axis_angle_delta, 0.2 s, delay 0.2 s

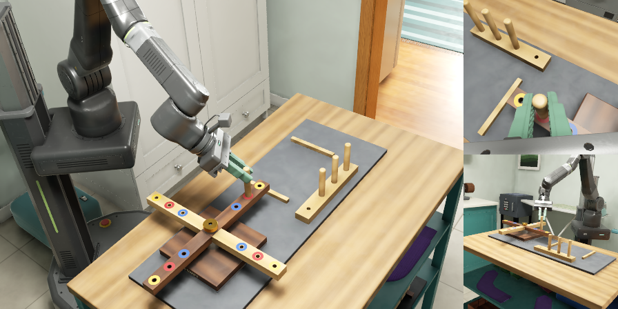R 499 -436 155, 68 -8 -73, -11 -99 0, 15. Camera 485 -1423 1013, -1 78 -63, 100 -4 -8

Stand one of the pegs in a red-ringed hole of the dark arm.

position: 0.0 -0.1 -0.3; gripper: 3.8
